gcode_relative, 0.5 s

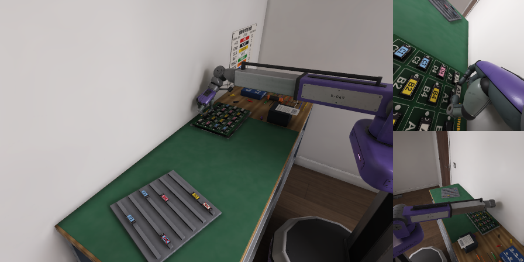R 809 -135 43, 5 0 -100, 42 91 2, 12, tips 18 25 105, 17 70 106, 7 33 70, -8 29 64, -17 31 57. Base. Camera 462 892 654, 30 -78 -55, -93 -37 2

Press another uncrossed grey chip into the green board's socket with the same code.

G91 G1 X1.1 Y-10.1 Z-10.6 A0.1 B0.2 C2.2 S0.0
